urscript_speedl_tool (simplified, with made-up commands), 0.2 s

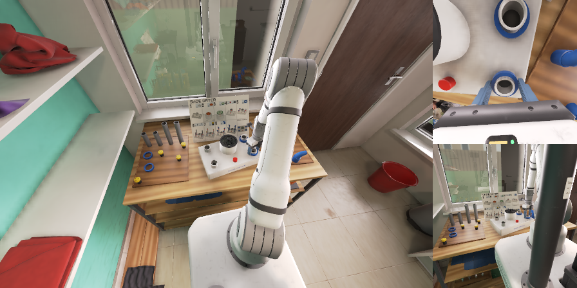R 229 699 557, 0 100 0, 85 0 52, 57. Base. Head -12 49. Camera 790, 0 75 66, 100 0 0

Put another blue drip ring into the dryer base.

speedl(in_tool([-0.004, -0.002, 0.013, 0.00, 0.00, 0.00]), a=5)
rq_move(148)
set_base([0.000, 0.000, 0.00])
set_head([0.00, 0.00])
